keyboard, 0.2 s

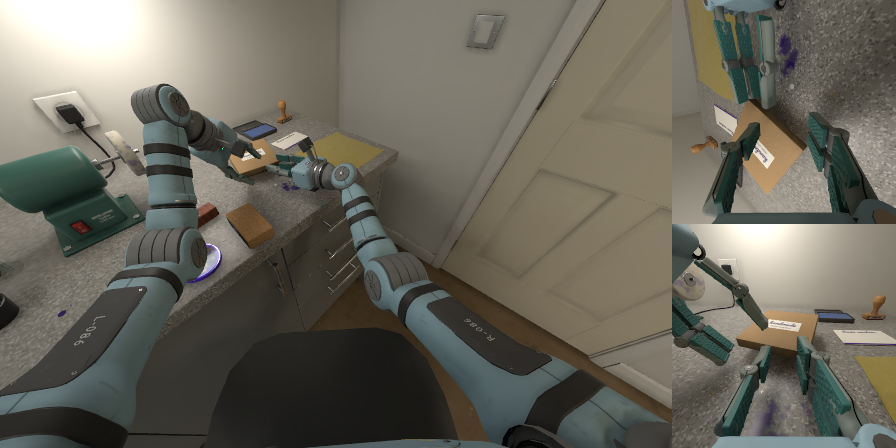R -161 337 546, -81 17 56, 56 1 83, 32. L -227 321 514, 25 81 54, -37 59 -72, 60. Camera 383, 0 72 69, 100 0 0

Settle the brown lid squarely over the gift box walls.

R> a4 f2 s2 L> d6 f4 w12 k1 q4 l1
